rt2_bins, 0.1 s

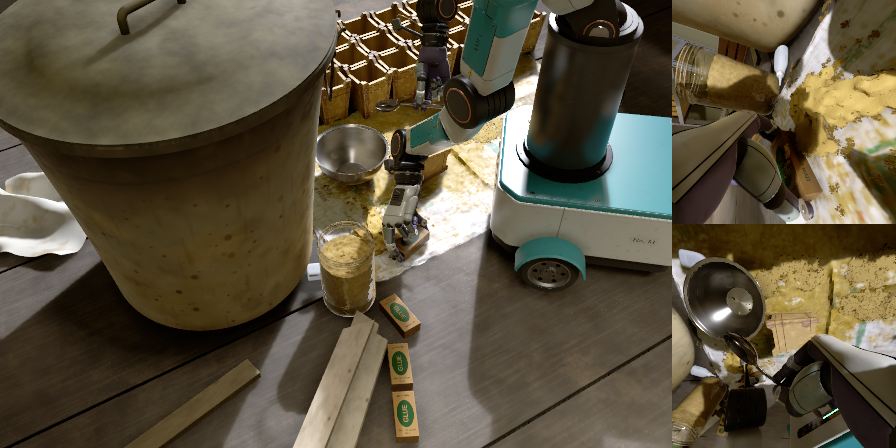R 318 -106 226, 3 95 -30, -10 -30 -95, 0, tips 15 41 121, 24 53 121, 6 55 122, -8 29 64, -17 31 56. L 301 138 22, -43 21 -88, -48 -88 3, 87, tips 15 8 122, 24 -93 122, 6 -95 124, -8 -29 67, -17 -31 59. Camera 182 1193 1204, 18 -67 -72, -98 -22 -4

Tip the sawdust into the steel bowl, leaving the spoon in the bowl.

0 128 128 128 128 128 128 255 128 128 128 128 128 128 128 128 128 128 128 128 128 128 128 134 128 128 128 128 128 57 128 128 128 128 128 128 128 128 128 128 128 128 128 128 128
